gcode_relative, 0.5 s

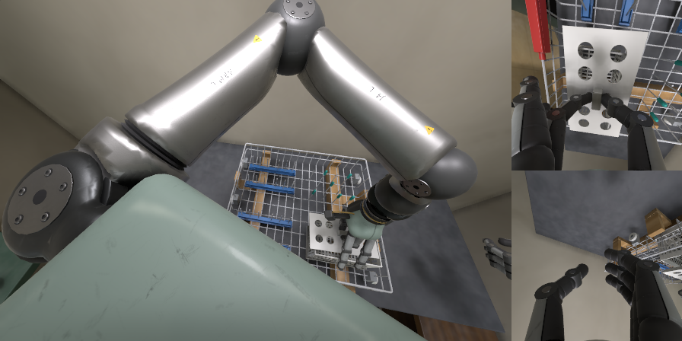R 494 -451 266, 46 45 -77, -81 57 -16, 25, tips 0 -22 145, 23 20 147, 0 21 146, -23 20 147. L 339 -122 222, -8 -2 -100, 90 42 -8, 8, tips 0 14 144, 23 -89 140, 0 -12 146, -23 -82 144. Base. Camera 113 32 733, 45 29 -85, 54 -84 0

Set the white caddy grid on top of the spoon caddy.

T1 G91 G1 X0.0 Y0.4 Z0.2
T2 G91 G1 X-0.4 Y-29.9 Z-8.0 A-0.3 B0.7 C-1.5 S0.0
